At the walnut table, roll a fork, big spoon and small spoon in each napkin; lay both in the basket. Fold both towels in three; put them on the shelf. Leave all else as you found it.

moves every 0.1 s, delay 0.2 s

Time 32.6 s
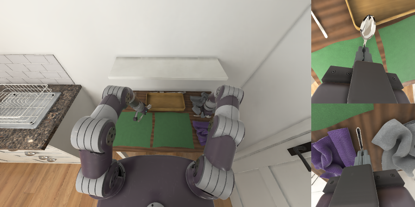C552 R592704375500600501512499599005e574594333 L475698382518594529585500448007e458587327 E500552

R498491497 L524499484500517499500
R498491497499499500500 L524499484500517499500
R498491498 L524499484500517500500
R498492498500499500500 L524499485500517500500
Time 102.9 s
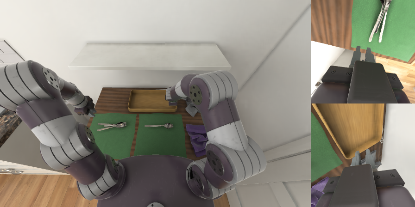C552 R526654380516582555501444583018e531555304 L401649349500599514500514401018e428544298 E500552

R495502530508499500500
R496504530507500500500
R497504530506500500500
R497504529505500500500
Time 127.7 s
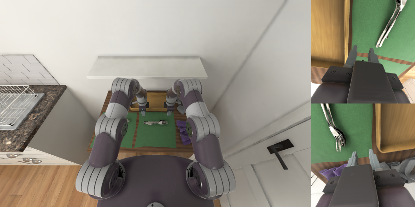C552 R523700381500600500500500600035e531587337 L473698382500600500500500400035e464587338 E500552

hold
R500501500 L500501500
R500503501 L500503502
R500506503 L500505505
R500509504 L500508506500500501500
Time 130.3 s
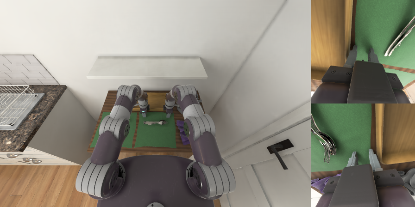C552 R523712384500600500500500600035e530600341 L473711387500600500500500400035e464601342 E500552

hold
R500502496500500500494 L500501497499501500496
R500502496 L499502496
R500502496500500500495 L499501496500500500495
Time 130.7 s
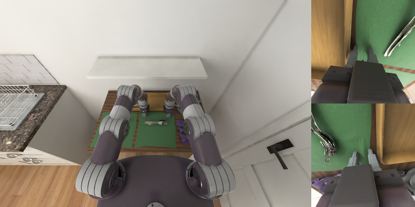C552 R523712384500600500500500600031e530600341 L473711387500600501500501400031e464601342 E500552

R500502496 L500501495
R500502496500500500495 L500502495499500500495
R500501495
R500501496500500500496 L499501496499500500496
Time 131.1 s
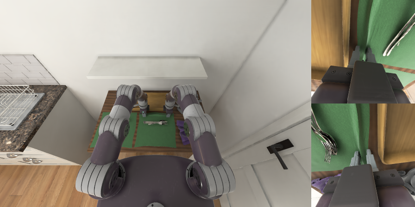C552 R523712383500600500500500600022e530599341 L473711386500600501499501400022e464600342 E500552

R500502496 L499501495
R500501496500500500496 L500502496500500500496
R500501496 L500501496
R500502497500500500497 L500501495499500501497
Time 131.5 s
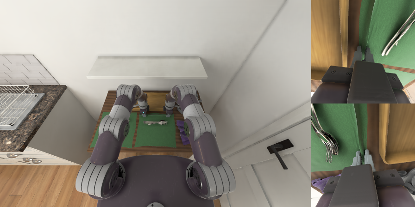C552 R523712382500600500500500600009e530598341 L473711385500600500499500400010e464599342 E500552

R500502496 L500502496
R500502495 L500502496500500500497
R500501495 L499501495
R500502496499500500497
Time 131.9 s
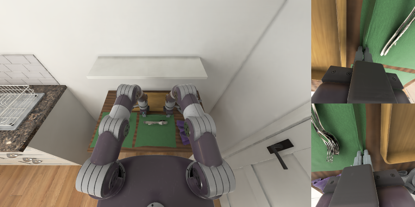C552 R523712381500600500500500600008e530598341 L473711384499600500499500400008e465599342 E500552

R500502497499500500504 L500502497
hold
hold
hold
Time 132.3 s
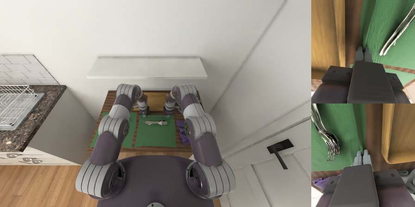C552 R523712380500600500500500600008e530598340 L473711383500600501499501400007e465598341 E500552

hold
R500500497501500500500 L500500497
R500498497 L499498497500500500500
R500495496502501500500 L499495497501500500500
R500491496503501500500 L500491497503500500500
R500489495503500500500 L500489495503500500500
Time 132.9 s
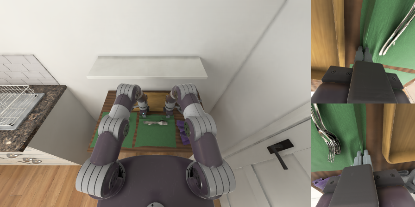C552 R523712380500600501500499600008e530597340 L473711382500600501499501400007e465598341 E500552

R500488495504500500500 L500488494503500500500
R500489495504500499500 L500489494504500500500
R500490495504500499500 L500490494504500500500
R500490494505500500500 L500490494504500500500
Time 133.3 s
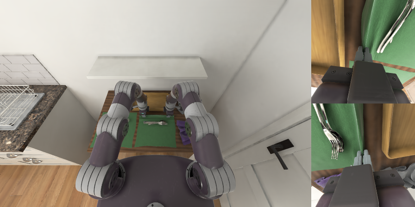C552 R523708378500600506501494600008e530591338 L473707381500600505500505400007e465592340 E500552

R500491492505500500500 L500490493505500500500
R500491492504500500500 L500491491505500500500
R500492491504500500500 L500492491505500500500
R501493491505500500500 L499494491504500501500
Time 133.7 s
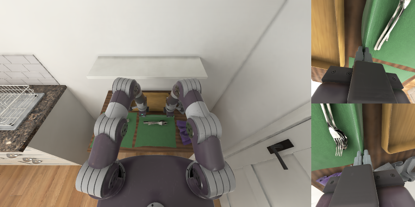C552 R523704376500599513501487599008e529585335 L473703379500599512500512401007e465586337 E500552

R500495490505500500500 L499495490504500501500
R499496489504500500500 L500495490505500500500
R499496489504500500500 L501496488505500500500
R499497489504500500500 L501497488504500500500
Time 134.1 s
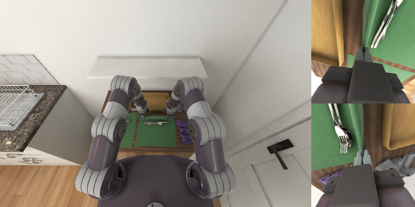C552 R523701372500598520501480598008e529581332 L472700375499598519499519402007e466581335 E500552

R500498489504500500500 L500498489503500500500
R501499491503500500500 L499499490502500500500
R501500493 L499500493502500500500
R500500496
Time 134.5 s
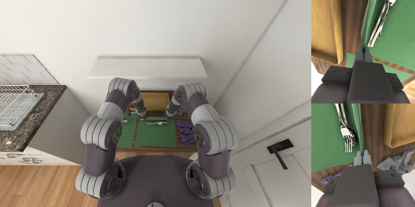C552 R522700369500597526501474597008e529582324 L473699371500597525499525403007e466580329 E500552

L500500498
hold
hold
R500499498501500500500
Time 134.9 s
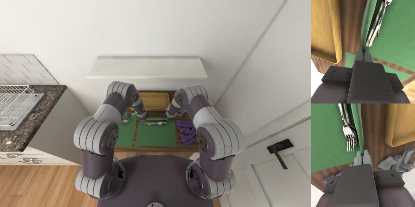C552 R523700367500596527501473596008e530582322 L473699370500596527499527404007e465581325 E500552

R500499499e499499502 Le500500500
hold
hold
hold
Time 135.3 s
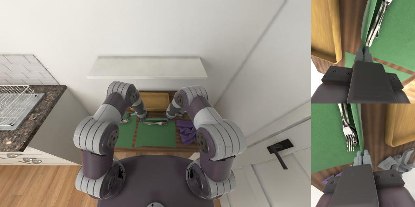C552 R523700367500596528501472596008e529582322 L473699370500596527499527404007e465581325 E500552

hold
hold
hold
hold
hold
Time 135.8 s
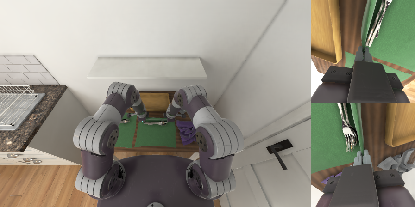C552 R523701367500596528501472596008e529583322 L473700370500596527499527404007e465582325 E500552

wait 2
R500499497 L500499498
R500499495501500500500e500500499 L500499496501500500500
R500499494502500500500 L500499494503500500500
R500499492503500500500 L499499492504500500500
R500498491504500500500 L500498491504500500500
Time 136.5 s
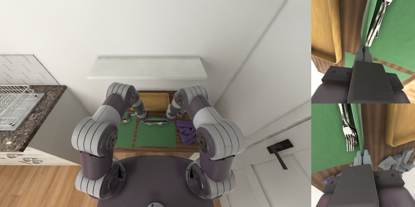C552 R523700366500596529501471596008e529581321 L473699369500596528499528404007e465581324 E500552

R500499489505500500500 L500499490504500500500
R500500490505500500500 L500499490504500499500
R501500490504500500500 L500500490504500499500
R501501490504500500500 L500501490504500500500
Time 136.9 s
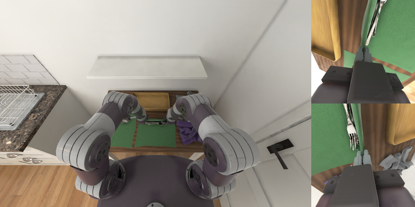C552 R523700363500594535501465594008e531584312 L472699366500594534500534406007e463583315 E500552

R500501491504499500500e501505485 L500501490505500500500e498508479
R500502491504500500500e498500495 L499502490505500501500e499505485
R499503491504500500500e496497504 L499503491504500501500e500504490
R499503491504500500500e492491519 L499503492503499500500e500503494
